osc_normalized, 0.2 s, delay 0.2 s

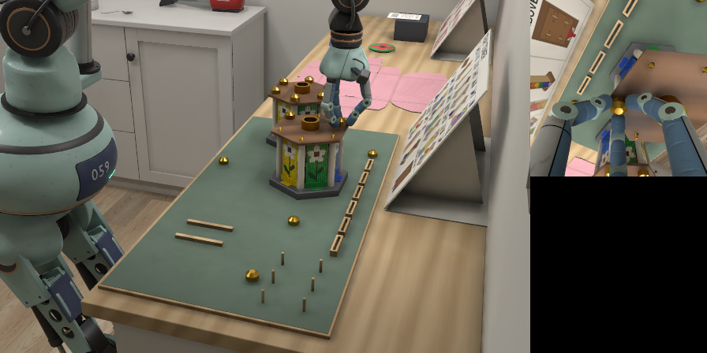R 540 151 147, 0 0 -100, -100 -7 0, 18, tips 0 -17 147, 15 9 147, -15 8 147. Base. Camera 767 -1017 634, -28 84 -46, 95 32 0

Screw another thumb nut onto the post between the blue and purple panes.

[0.004, 0.000, -0.005, 0.000, 0.002, -0.492, 0.98, 0.000, 0.000, 0.000, 0.000, 0.000, 0.000, 0.007, -0.004, -0.002, 0.000, 0.000, 0.000]
